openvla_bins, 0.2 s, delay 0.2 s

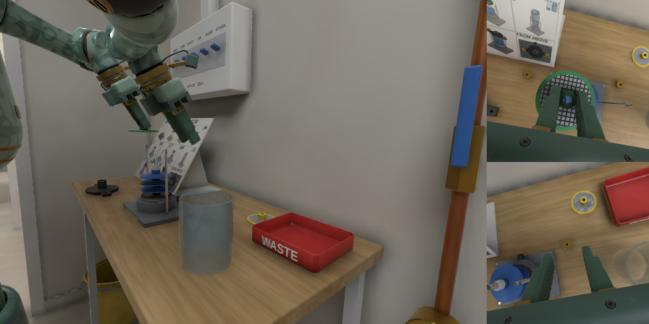R -120 -55 545, 39 80 46, 63 13 -76, 38. L -274 -104 683, 39 81 44, 63 12 -77, 21. Base. Camera 240, 3 -99 -14

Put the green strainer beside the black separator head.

102 123 154 128 128 128 87 105 154 149 128 128 128 1 128 128 128
